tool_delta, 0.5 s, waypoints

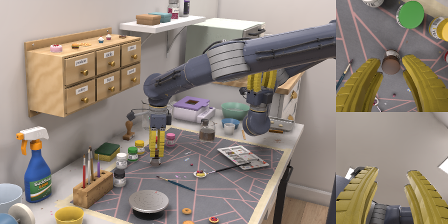R 361 294 1486, 0 -100 0, -80 0 -60, 51. L -14 613 1371, 0 100 0, -10 0 100, 37. Camera 664, 2 32 95, 100 -5 0

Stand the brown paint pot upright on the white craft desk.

R500500500499501499499 L466507429500500500499
